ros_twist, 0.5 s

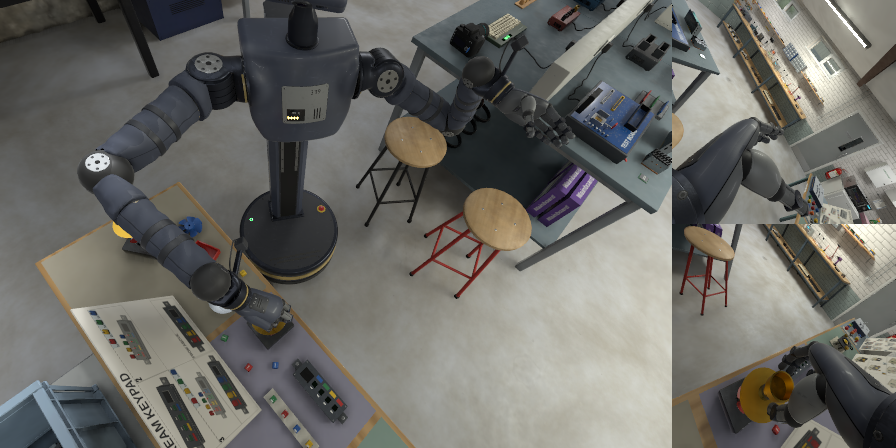R 599 -182 1019, -1 -1 -100, 47 88 -1, 51, tips 15 13 124, 24 79 125, 6 80 125, -10 41 65, -21 39 59. L 428 485 1370, 100 -9 -3, -8 -99 14, 96, tips 15 12 123, 21 -106 124, 4 -106 125, -13 -107 122, -28 -104 102. Base. Camera 791 -183 1847, -42 24 -87, 25 96 14

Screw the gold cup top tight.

right_twist: {linear: {x: -0.001, y: 0.000, z: -0.001}, angular: {x: 0.01, y: 0.00, z: 1.96}}
right_gripper: {position: 0.042}
right_thumb: {thumb_x: -0.001, thumb_y: 0.011, thumb_z: 0.000}
right_index: {index_x: 0.000, index_y: -0.009, index_z: 0.000}
right_middle: {middle_x: -0.001, middle_y: -0.011, middle_z: 0.000}
right_ring: {ring_x: 0.000, ring_y: 0.000, ring_z: 0.000}
right_little: {little_x: 0.000, little_y: 0.000, little_z: 0.000}
left_twist: {linear: {x: 0.000, y: 0.000, z: 0.000}, angular: {x: 0.00, y: 0.00, z: 0.00}}
left_gripper: {position: 0.096}
left_thumb: {thumb_x: 0.000, thumb_y: 0.000, thumb_z: 0.000}
left_index: {index_x: 0.000, index_y: 0.000, index_z: 0.000}
left_middle: {middle_x: 0.000, middle_y: 0.000, middle_z: 0.000}
left_ring: {ring_x: 0.000, ring_y: 0.000, ring_z: 0.000}
left_little: {little_x: 0.000, little_y: 0.000, little_z: 0.000}
cmd_vel: {linear: {x: 0.000, y: 0.000}, angular: {z: 0.000}}
